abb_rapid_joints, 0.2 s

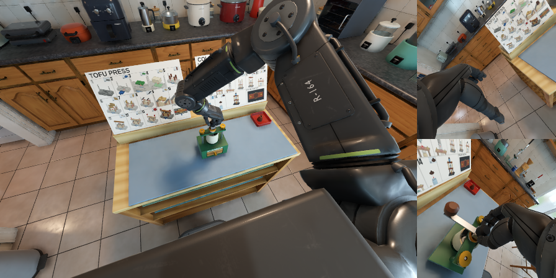R joints 113 9 -142 89 105 -80 158, 515 -160 1001, 0 0 -100, -5 -100 0, 19, tips 12 22 104, 21 54 105, 5 54 105, -8 36 47, -18 36 43. L joints 67 124 -59 121 106 -57 1, 325 490 1185, 0 0 -100, -100 0 0, 81, tips 13 10 103, 18 -89 104, 3 -89 105, -11 -90 102, -24 -88 86. Torso joints 805. Base. Head -17 54. Camera 122 -18 1465, 56 -17 -81, -29 -96 0
T_ROB_R: MoveAbsJ [113.3,8.7,-141.7,89.3,104.5,-80.5,157.9], vmax, fine, tool0;
T_ROB_R: g_MoveTo 19.5;
T_ROB_R: Set_thumb [11.8,22.0,104.2];
T_ROB_R: Set_index [20.5,54.3,105.2];
T_ROB_R: Set_middle [4.6,53.9,104.8];
T_ROB_R: Set_ring [-8.1,35.8,47.1];
T_ROB_R: Set_little [-18.4,35.6,42.5];
T_ROB_L: MoveAbsJ [67.1,124.2,-58.7,121.4,106.1,-56.5,1.5], vmax, fine, tool0;
T_ROB_L: g_MoveTo 80.6;
T_ROB_L: Set_thumb [12.6,10.3,103.3];
T_ROB_L: Set_index [17.8,-89.0,104.3];
T_ROB_L: Set_middle [3.4,-89.5,105.3];
T_ROB_L: Set_ring [-10.6,-90.1,102.1];
T_ROB_L: Set_little [-23.7,-87.8,85.8];
Set_torso [804.6];
Set_base [0.0,0.0,0.0];
Set_head [-17.1,54.4];

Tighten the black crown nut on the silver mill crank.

T_ROB_R: MoveAbsJ [113.3,7.5,-142.5,87.5,107.6,-80.9,158.8], vmax, fine, tool0;
T_ROB_R: g_MoveTo 4.4;
T_ROB_R: Set_thumb [15.4,37.3,100.0];
T_ROB_R: Set_index [18.1,44.3,102.4];
T_ROB_R: Set_middle [4.6,48.6,102.7];
T_ROB_R: Set_ring [-8.2,35.5,47.3];
T_ROB_R: Set_little [-18.1,35.6,42.4];
T_ROB_L: MoveAbsJ [67.1,124.2,-58.6,121.4,106.2,-56.6,1.4], vmax, fine, tool0;
Set_base [0.2,-0.1,0.0];
